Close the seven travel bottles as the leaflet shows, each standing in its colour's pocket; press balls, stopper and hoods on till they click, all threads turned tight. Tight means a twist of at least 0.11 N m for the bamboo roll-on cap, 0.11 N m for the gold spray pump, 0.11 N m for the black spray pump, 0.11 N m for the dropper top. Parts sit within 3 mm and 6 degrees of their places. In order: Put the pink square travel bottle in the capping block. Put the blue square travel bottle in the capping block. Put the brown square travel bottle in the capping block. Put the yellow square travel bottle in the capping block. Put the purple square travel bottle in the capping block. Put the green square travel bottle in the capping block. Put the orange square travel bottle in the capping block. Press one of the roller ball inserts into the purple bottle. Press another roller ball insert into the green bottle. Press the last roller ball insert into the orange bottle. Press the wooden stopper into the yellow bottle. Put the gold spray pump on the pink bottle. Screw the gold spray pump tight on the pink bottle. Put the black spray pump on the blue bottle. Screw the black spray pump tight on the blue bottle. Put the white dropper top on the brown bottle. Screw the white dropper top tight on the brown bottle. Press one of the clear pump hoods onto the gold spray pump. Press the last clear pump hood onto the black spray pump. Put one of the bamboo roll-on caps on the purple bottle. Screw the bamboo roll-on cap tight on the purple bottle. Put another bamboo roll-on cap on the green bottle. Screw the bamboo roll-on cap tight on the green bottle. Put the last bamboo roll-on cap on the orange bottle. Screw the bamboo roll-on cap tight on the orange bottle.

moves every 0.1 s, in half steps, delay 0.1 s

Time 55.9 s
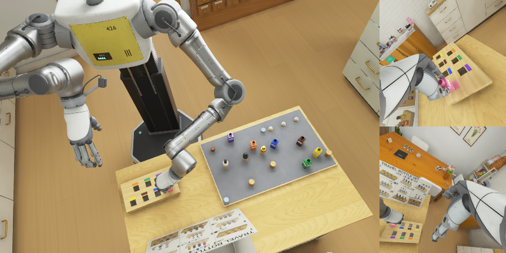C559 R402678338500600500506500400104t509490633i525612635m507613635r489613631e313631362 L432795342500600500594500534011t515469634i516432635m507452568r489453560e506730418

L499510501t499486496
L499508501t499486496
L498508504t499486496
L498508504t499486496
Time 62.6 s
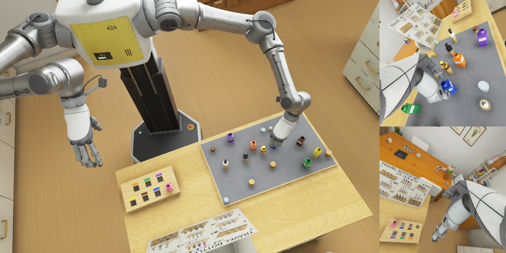C559 R402678338500600500506500400104t509490633i525612635m507613635r489613631e313631362 L558797392500600500563500578021t514475634i516422636m507453580r489456571e541700474

L497510500
L499502501
hold
hold
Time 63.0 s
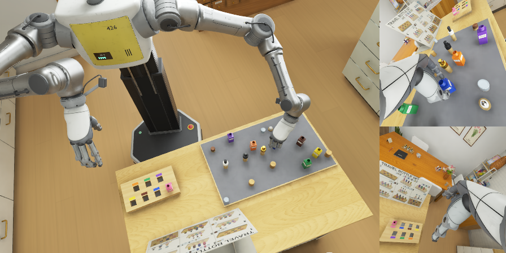C559 R402678338500600500506500400104t509490633i525612635m507613635r489613631e313631362 L558800391500600500563500578021t514475634i516422636m507453580r489456571e540702473

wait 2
L500500503t500499500i500502500
Lt501496500i500505500
Li500505500
L497498503t501496501i500506500
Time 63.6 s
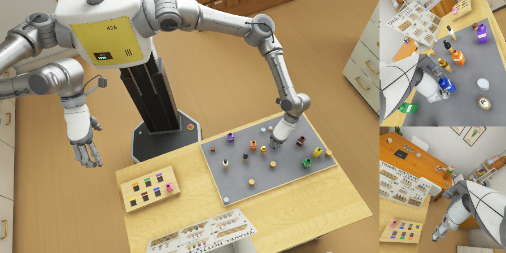C559 R402678338500600500506500400104t509490633i525612635m507613635r489613631e313631362 L558800391500600500563500578017t515473634i516425636m507453580r489456571e540703473

Li500506500
Lt500496500i500506500
Lt501495500i500501500
Lt500496499i500504499
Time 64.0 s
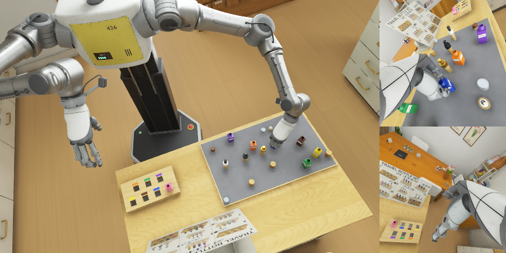C559 R402678338500600500506500400104t509490633i525612635m507613635r489613631e313631362 L558800392500600500563500578012t515470635i516430636m507453580r489456571e540703473

Lt501491498i502510497m500500498r500500498
L499496501t501487496i503516495m500500496r500500497
L499490501t501485496i502516495r500500497
L499482501t501485495m500500497r500500497
